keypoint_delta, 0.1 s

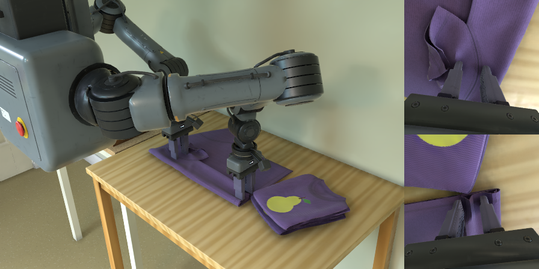R 81 756 1045, 0 100 0, -73 0 -68, 30. L -116 756 1282, 0 100 0, -74 0 -68, 32. Base. Camera 777, -3 47 88, 100 5 0

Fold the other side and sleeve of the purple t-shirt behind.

R503500503499501500499501500 L505501504 B500500500
